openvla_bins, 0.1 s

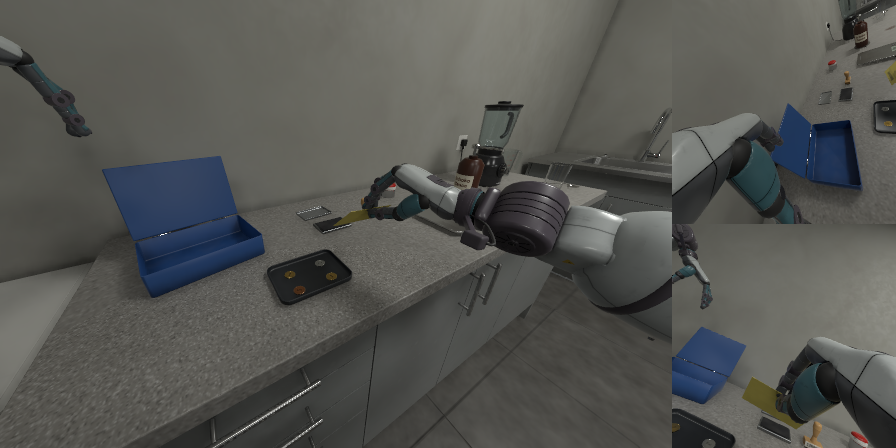R 81 -34 486, -60 35 72, -35 -93 16, 0, tips 22 50 153, 30 67 154, 6 66 154. L -484 -145 342, 0 89 45, -25 44 -87, 119, tips 21 14 152, 30 -130 154, 6 -130 154. Head 14 27. Camera 1253, 0 -89 -45

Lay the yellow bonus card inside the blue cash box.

110 125 130 124 126 123 0 128 128 128 128 128 128 128 128 128 128 128 128 128 128 128 255 128 128 128 128 128 128 128 128 128 128 128
